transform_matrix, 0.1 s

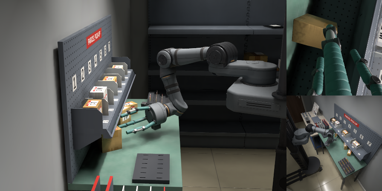R 590 211 98, 54 83 -11, -69 52 50, 72. Camera -175 1602 706, 42 -86 -29, -90 -43 -1
matrix: -0.474 -0.692 0.544 0.590 0.198 0.518 0.832 0.211 -0.858 0.503 -0.108 0.098; gripper: 0.072

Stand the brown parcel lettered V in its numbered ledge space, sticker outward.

matrix: -0.473 -0.692 0.546 0.590 0.197 0.521 0.831 0.212 -0.859 0.500 -0.110 0.099
